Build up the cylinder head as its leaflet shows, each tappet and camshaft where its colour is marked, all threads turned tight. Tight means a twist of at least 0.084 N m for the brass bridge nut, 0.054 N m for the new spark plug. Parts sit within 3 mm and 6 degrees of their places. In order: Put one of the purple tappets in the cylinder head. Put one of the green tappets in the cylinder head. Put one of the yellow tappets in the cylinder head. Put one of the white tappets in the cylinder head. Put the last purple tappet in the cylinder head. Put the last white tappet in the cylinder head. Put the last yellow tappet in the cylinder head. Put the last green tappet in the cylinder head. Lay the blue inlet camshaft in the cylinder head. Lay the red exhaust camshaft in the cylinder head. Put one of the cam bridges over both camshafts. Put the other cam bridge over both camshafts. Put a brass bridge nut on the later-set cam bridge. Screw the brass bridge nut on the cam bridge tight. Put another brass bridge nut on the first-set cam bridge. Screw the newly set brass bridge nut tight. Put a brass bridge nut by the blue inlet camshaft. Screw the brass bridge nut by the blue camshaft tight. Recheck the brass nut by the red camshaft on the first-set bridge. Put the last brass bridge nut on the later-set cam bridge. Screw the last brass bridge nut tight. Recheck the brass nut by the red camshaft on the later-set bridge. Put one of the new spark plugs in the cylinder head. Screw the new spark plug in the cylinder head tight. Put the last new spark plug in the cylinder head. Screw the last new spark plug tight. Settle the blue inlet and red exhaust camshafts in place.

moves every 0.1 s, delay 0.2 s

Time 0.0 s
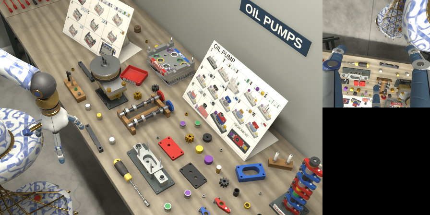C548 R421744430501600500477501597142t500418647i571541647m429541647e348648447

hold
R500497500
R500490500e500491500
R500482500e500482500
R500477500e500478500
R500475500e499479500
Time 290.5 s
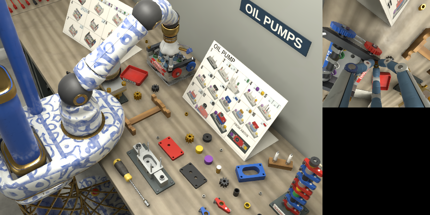C548 R513778561500600500420500441010t500487647i512507647m489507647e491668498

R500500500500538500500t500516493i486493490m517491490
R500500500500548500500i485492490m517489489
R500499500500552500500
R499499499500553499500
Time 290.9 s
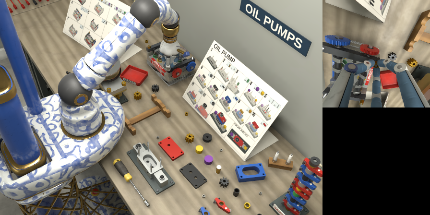C548 R513778561500600500404500473008t500488647i510506646m490506647e489666500

R499499499500553499500
R500499499500553500500
R500499499500553500500
R499499499500553500500
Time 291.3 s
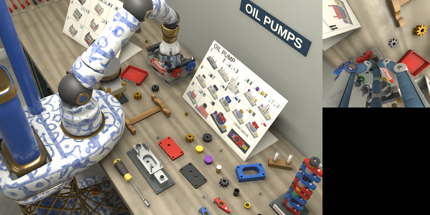C548 R513778561501600500414500551007t500488647i510506646m490506647e483664504

R499499499500553500500
R499499499500553500500
R499499499500553500500
R499499499500553500500
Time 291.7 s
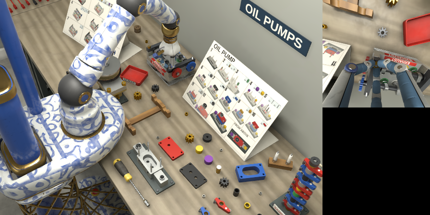C548 R513778561501600501479500598007t500488646i510506646m490507647e478662509

R499499500500553501500m516488489e485500513
R499499500500553501500
R499499499499553500500
R499499499499552500500
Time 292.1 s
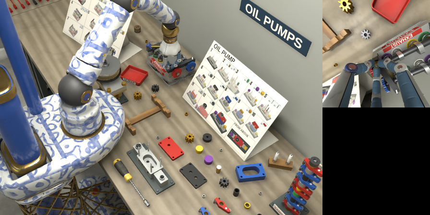C548 R513778561500600501557499582007t500489646i510506646m490507647e472662514

R499499500500553500500
R499499500500553500500
R499499500500553500500m515487489
R500499499500553500500
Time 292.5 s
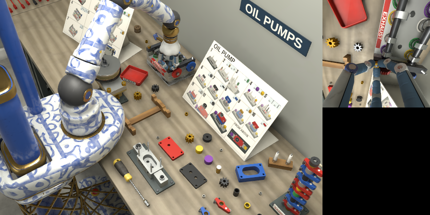C548 R513778561500600500599500515007t500489646i510506646m490507647e466663518

R500499499500553500500
R500499500499553500500
R499499500499553500500
R499499499500553500500
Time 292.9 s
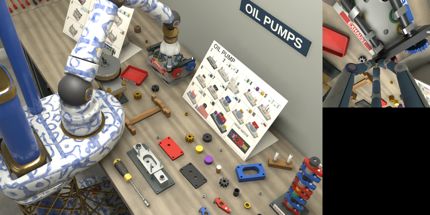C548 R513778561500600501579500438007t500488646i511506646m490506647e461665523

R500499499500553500500
R500499499499550500500
R500499500499540500500
R500499500500527500500
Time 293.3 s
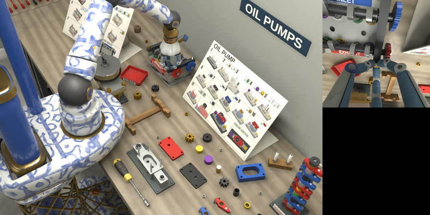C548 R513778561500600501508501400007t500488647i511506646m490506647e455667527

R500499499500513500500
R500499499500504500500
hold
hold
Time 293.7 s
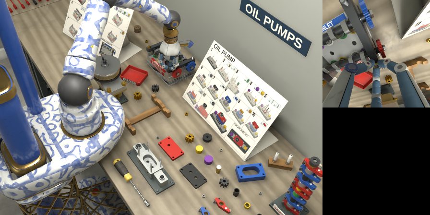C548 R513778560500600501465500406007t500488647i510506646m490506647e453669529

R500499500500498500500t500507497i492496496m508493495
R500499500500496500500t500501500i500500501m501500500
R500499500500490499500t500499500i501500500m499500500
R500499500500482499500t500498500i502501500m499501500
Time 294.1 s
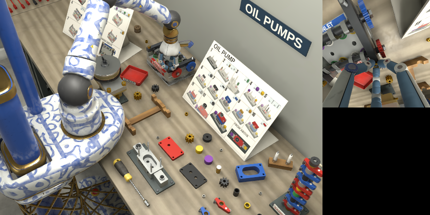C548 R513778561500600501465501406007t500488647i510506646m490506647e453669529

R499499499500471500500t500498499m499501499
R500498499500461500500t500497499i502501499m498501499
R500498500500458500500t500496499i504502499m496502499e507495494
R500499500500458500500t500496500i504502500
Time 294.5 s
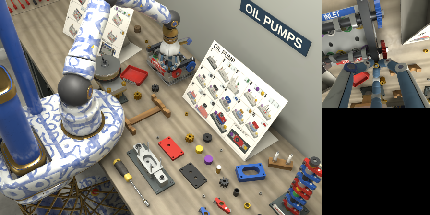C548 R513778560500600501493501400012t500485647i513507646m488507647e454668527

R500501500500464500500t500498500i502501501
R500501500500471500500
R500500500500481500500
R500500500500491500500
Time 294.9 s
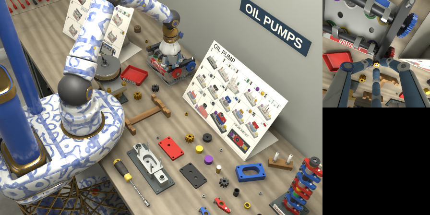C548 R513778560500600500552500414020t500481646i516509646m485509646e458666525

R500500500500496500500
hold
hold
R500500500500499500500t500502500i497498500m502499500
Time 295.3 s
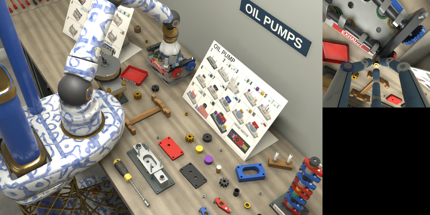C548 R513778561501600500568500426020t500481646i516509647m484509646e459665524

R500500500500498500500t500504500i496497500m504498500
R500500500500497500500t500504500i495497500
R499500500500497500500t500504500i495497500m504498500
Rt500504500i495497500m504498500
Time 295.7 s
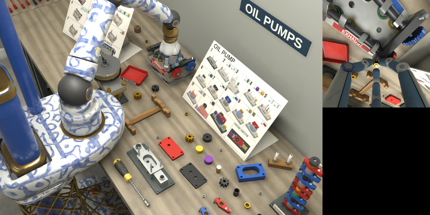C548 R513778561501600500569500427017t500483646i514508647m485508646e459665524

Rt500504500i499500499m504498500
R500500499500501501500t500501500i497498499m501499500
R500501499500502501500t500509495i485492491m512493493
R500501500500502500500t500517490i474485482m522487484
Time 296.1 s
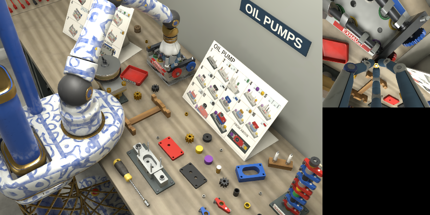C548 R513778561501600500571499429010t500487647i512507648m489507647e459665524

R500500500500504500500t500518489i474485481m523487483
R499500500500513500500t500516490i476486483m520488485
R499500500500522500500t500516491
R500499500500528500500t500517490i475487482m521487484
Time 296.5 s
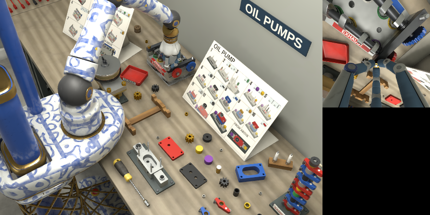C548 R513778561500600500568500426007t500488646i510506647m490506646e459665524

R500499500500531500500t500519489i472485479m524486482
R500500500500535500500t500518489i474486481m522487483
R500500500500538500500t500515491i476488484m519488486
R500499500500536500500
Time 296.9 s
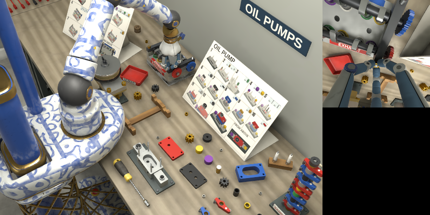C548 R513778561500600500534500406007t500489646i510505647m491506646e457666526

R500499500500532500500i474491484m517485487
R500500499500527500500
R500500499500523500500t500518489i470491480m518481484
R500499499499521501500t500521487i468491478m520479481
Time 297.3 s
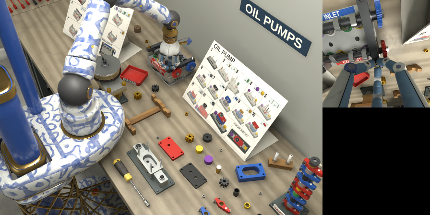C548 R513778561500600501480501402007t500488646i512502647m493509645e453668528

R500499500499519501500t500524485i466492475m522477478
R498499501500516500500i470495479m522475477
R496499502500513500500i474500484m520472477
R495501502500511501500i476492481m514483485
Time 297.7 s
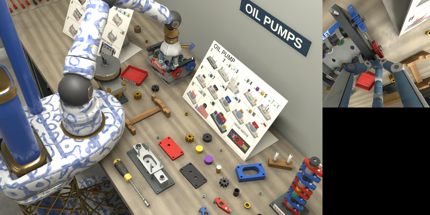C548 R514778560500600500449500414004t500489645i506496643m495511645e452670530

R495500502500511501500
R495500502500509500500t500496502i504509505m490496507
R495500502500506500500m490496507
R496501502500503501500m490495507
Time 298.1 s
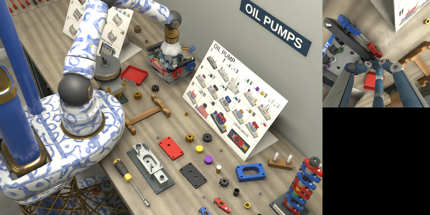C548 R514778560500600500433500426001t500490645i505496642m505507640e450671531

Rt500503498i496506500m493494502
Rt500514493i482498491m504487494
Rt500523486i472492480m513481484
Rt500519489i477491483m515487486
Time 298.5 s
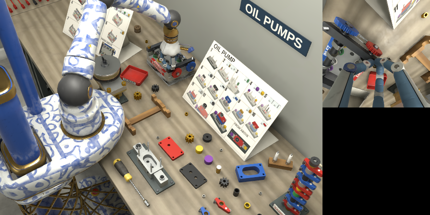C548 R514777560500600500428500431006t500486647i510498645m505508643e450671531

Rt500504498i495500498m503495497
R496501501t500494501i508508504m487504504
Rt500487502i513512504m479505506
Rt500486502i513512504m479505506
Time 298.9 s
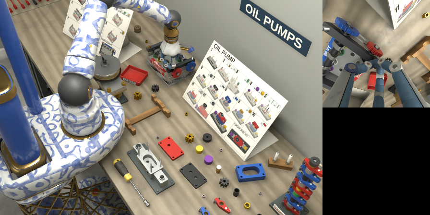C548 R514778560501600500428500431004t500491644i506492642m509507640e450672531

Rt500491501i510511502m479504506
Rt500499501i502509502m483503505
Rt500504500i499506501m492498502
Rm498497501
